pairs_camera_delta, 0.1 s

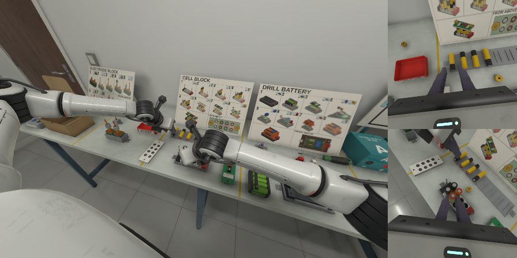R -18 115 554, -26 30 92, 89 -30 35, 20. L -126 8 693, 17 28 94, 95 20 -23, 37. Base. Head 27 40. Camera 515, 0 -77 -64

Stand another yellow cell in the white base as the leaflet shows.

R: grip=+15 | head pan=-0.1 tilt=+0.0
